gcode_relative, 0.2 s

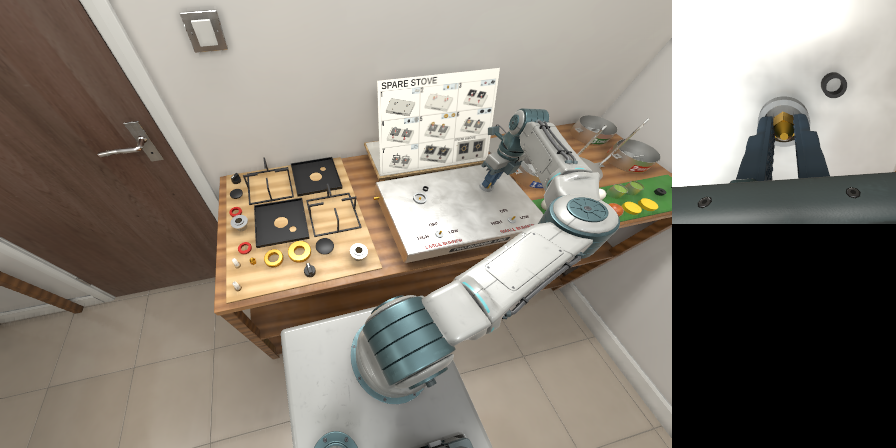R 484 -516 94, 1 -1 -100, 17 -99 1, 15. Base. Head -14 54. Camera -5 132 729, 57 -14 -81, -24 -97 0

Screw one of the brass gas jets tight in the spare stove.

G91 G1 X0.1 Y-0.4 Z-0.1 A0.1 B0.0 C-23.7 S0.4
